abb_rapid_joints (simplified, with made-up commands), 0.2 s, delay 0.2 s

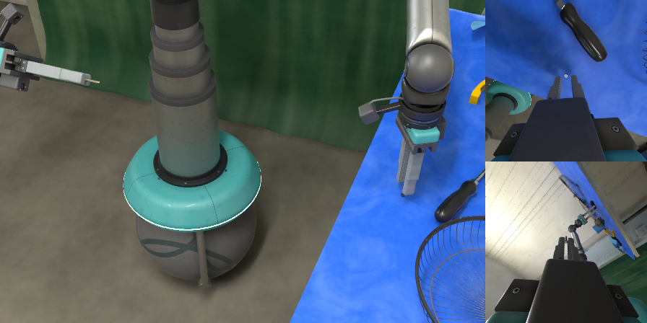R joints 49 41 -63 91 -28 47 -135, 419 43 210, 0 100 0, -75 0 -67, 6. L joints 47 88 -70 75 95 -67 105, 290 560 35, 1 0 -100, 87 50 1, 20. Torso joints 187. Camera 1119 605 823, -68 -28 -68, -36 93 -2
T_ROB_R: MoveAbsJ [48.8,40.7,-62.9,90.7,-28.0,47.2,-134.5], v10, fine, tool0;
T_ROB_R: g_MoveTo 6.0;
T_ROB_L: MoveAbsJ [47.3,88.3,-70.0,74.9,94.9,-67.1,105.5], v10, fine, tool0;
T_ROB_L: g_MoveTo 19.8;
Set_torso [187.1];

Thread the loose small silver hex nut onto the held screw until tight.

T_ROB_R: g_MoveTo 0.0;
T_ROB_L: MoveAbsJ [45.4,86.2,-71.2,72.8,95.2,-64.0,105.0], v50, fine, tool0;
